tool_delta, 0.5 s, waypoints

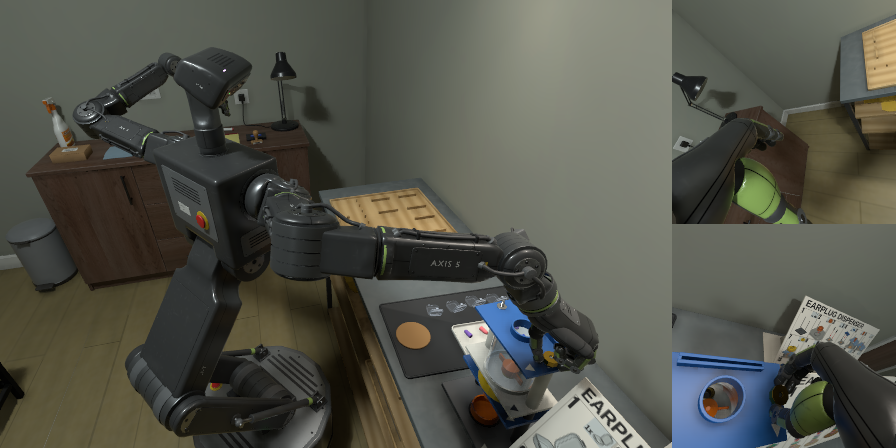R 340 540 411, -2 100 2, 96 3 -29, 20, tips 14 30 124, 24 66 125, 6 64 125, -10 40 65, -21 39 59. L -459 430 1394, 0 100 0, -67 0 -74, 96, tips 15 12 123, 21 -106 124, 4 -106 125, -13 -107 122, -28 -104 102. Base. Camera 815, -1 55 84, 100 3 0

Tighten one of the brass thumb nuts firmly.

R501501500501501608482t503518495i499490498m500490496r500500494l501501495 L500499500500500500500 B500500500
